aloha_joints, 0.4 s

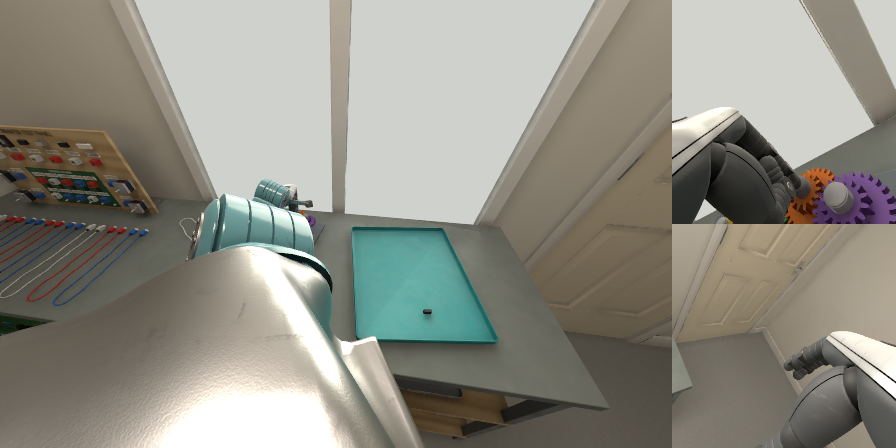R joints 120 26 -61 98 80 -114 66, 458 -114 505, 0 0 -100, 100 0 0, 96, tips 15 -12 123, 21 106 124, 4 106 125. L joints -25 20 69 113 20 -64 32, 158 710 100, 15 22 -96, -22 -94 -25, 0, tips 21 -45 80, 17 -47 124, 6 -43 74. Torso joints 315. Base. Head 71 42. Camera 91 76 579, 24 71 -66, 95 -32 0
[-0.445, 0.342, 1.198, 1.966, 0.341, -1.124, 0.555, 0.00, 0.021, -0.045, 0.080, 0.017, -0.047, 0.124, 0.006, -0.043, 0.074, 2.095, 0.456, -1.070, 1.708, 1.395, -1.982, 1.160, 1.00, 0.015, -0.012, 0.123, 0.021, 0.106, 0.124, 0.004, 0.106, 0.125, 0.315, 0.000, 0.000, 0.000, 1.243, 0.727]

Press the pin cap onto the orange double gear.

[-0.446, 0.356, 1.200, 1.958, 0.356, -1.156, 0.555, 0.00, 0.022, -0.044, 0.081, 0.016, -0.050, 0.125, 0.006, -0.043, 0.074, 2.098, 0.450, -1.072, 1.701, 1.394, -1.983, 1.159, 1.00, 0.015, -0.012, 0.123, 0.021, 0.106, 0.124, 0.004, 0.106, 0.125, 0.315, 0.000, 0.000, 0.000, 1.242, 0.727]
